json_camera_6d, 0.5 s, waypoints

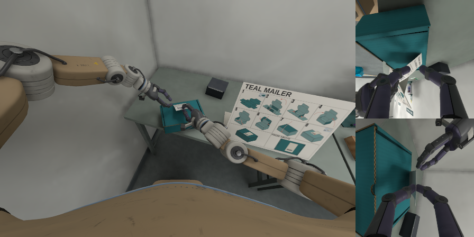R 31 -45 594, -45 -45 77, -8 -84 -54, 0, tips 0 -4 145, 0 8 146. L -42 -90 632, 66 34 67, -12 -83 54, 18, tips 0 18 146, 0 -17 147. Base. Head 0 55. Camera 605, 0 -57 -82
{"right": {"position": [0.031, -0.045, 0.594], "rotation": [-0.888, 0.307, -0.343, -0.083, -0.841, -0.535], "gripper": 0.000, "thumb": [0.000, -0.004, 0.145], "index": [0.000, 0.008, 0.146]}, "left": {"position": [-0.042, -0.090, 0.632], "rotation": [-0.741, 0.434, 0.512, -0.115, -0.834, 0.539], "gripper": 0.018, "thumb": [0.000, 0.018, 0.146], "index": [0.000, -0.017, 0.147]}, "base": [0.000, 0.000, 0.000], "head": [-0.001, 0.961]}

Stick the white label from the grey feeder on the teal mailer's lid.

{"right": {"position": [0.033, -0.021, 0.612], "rotation": [-0.894, 0.251, -0.371, -0.123, -0.934, -0.336], "gripper": 0.000, "thumb": [0.000, 0.008, 0.140], "index": [0.000, -0.014, 0.135]}, "left": {"position": [-0.012, -0.083, 0.637], "rotation": [-0.742, 0.433, 0.512, -0.116, -0.834, 0.539], "gripper": 0.018, "thumb": [0.000, 0.018, 0.146], "index": [0.000, -0.017, 0.147]}, "base": [0.000, 0.000, 0.000], "head": [-0.001, 0.961]}
